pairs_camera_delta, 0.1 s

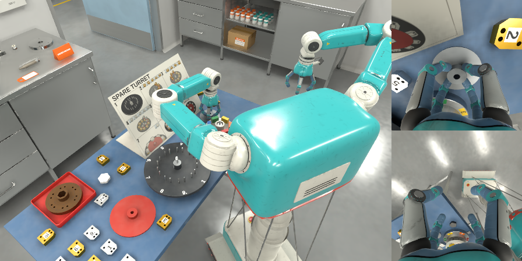R 467 -199 1246, 2 72 70, -36 66 -66, 71, tips 0 -42 123, 42 0 123, 0 42 123, -42 0 123. L 70 -82 1350, 2 71 71, 19 -70 69, 30, tips 0 22 123, 22 0 123, 0 -21 124, -22 0 124. Base. Camera 908, -2 -71 -70

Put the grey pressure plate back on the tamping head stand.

R: thumb thumb_x=+0 thumb_y=+0 thumb_z=+1 index index_x=+0 index_y=+0 index_z=+0 middle middle_x=+0 middle_y=+0 middle_z=-1 ring ring_x=+0 ring_y=+0 ring_z=+0 | L: position x=+0 y=-2 z=-2 grip=-18 thumb thumb_x=+0 thumb_y=-26 thumb_z=-16 index index_x=-37 index_y=+0 index_z=-26 middle middle_x=+0 middle_y=+37 middle_z=-27 ring ring_x=+37 ring_y=+0 ring_z=-26 | base forward=+0 left=+0 turn_left=+0.0
